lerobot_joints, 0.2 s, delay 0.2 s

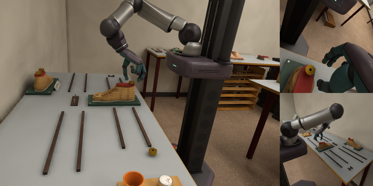R joints 33 69 72 102 145 -82 67, 371 127 128, 0 0 -100, -97 23 0, 38, tips 15 20 124, 23 74 125, 7 74 125, -10 41 64, -22 40 58. Torso joints 696. Base. Camera 561 948 378, -25 -90 -35, -97 23 10
{"j1.pos": 32.6, "j2.pos": 68.8, "j3.pos": 72.5, "j4.pos": 102.2, "j5.pos": 144.6, "j6.pos": -81.6, "j7.pos": 66.7, "grip.pos": 40, "thumb_x.pos": 15.1, "thumb_y.pos": 20.4, "thumb_z.pos": 123.8, "index_x.pos": 23.3, "index_y.pos": 73.7, "index_z.pos": 125.5, "middle_x.pos": 6.7, "middle_y.pos": 73.9, "middle_z.pos": 124.9, "ring_x.pos": -10.3, "ring_y.pos": 41.2, "ring_z.pos": 64.0, "little_x.pos": -21.9, "little_y.pos": 39.5, "little_z.pos": 58.4, "t1.pos": 695.9, "forward.pos": 0.0, "left.pos": 0.0, "turn_left.pos": 0.0}

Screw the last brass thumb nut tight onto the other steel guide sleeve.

{"j1.pos": 1.5, "j2.pos": 72.8, "j3.pos": 72.9, "j4.pos": 87.5, "j5.pos": 132.4, "j6.pos": -103.0, "j7.pos": 39.9, "grip.pos": 40, "thumb_x.pos": 15.2, "thumb_y.pos": 20.2, "thumb_z.pos": 123.8, "index_x.pos": 23.3, "index_y.pos": 73.8, "index_z.pos": 125.4, "middle_x.pos": 6.7, "middle_y.pos": 74.1, "middle_z.pos": 125.0, "ring_x.pos": -10.3, "ring_y.pos": 40.3, "ring_z.pos": 65.8, "little_x.pos": -21.6, "little_y.pos": 39.5, "little_z.pos": 58.6, "t1.pos": 695.5, "forward.pos": 0.0, "left.pos": 0.1, "turn_left.pos": 0.0}
